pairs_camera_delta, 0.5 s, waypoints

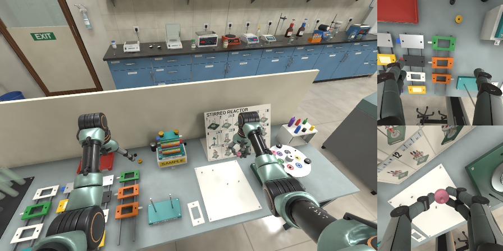R 264 150 822, 3 74 67, 95 19 -25, 17, tips 0 -17 144, 12 18 146, -12 16 146. L -331 164 699, 0 74 68, 98 -15 16, 126, tips 0 75 145, 12 -74 147, -12 -74 147. Base. Head -12 42. Camera 795, 0 -74 -67

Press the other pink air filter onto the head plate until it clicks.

R: position x=+154 y=-65 z=-52 rotation rx=+0.0 ry=+8.6 rz=+7.7 grip=-14 thumb thumb_x=+0 thumb_y=+30 thumb_z=-17 index index_x=+0 index_y=-28 index_z=-13 middle middle_x=+0 middle_y=-25 middle_z=-12 | L: position x=+0 y=+0 z=+0 | base forward=+0 left=+0 turn_left=+0.0
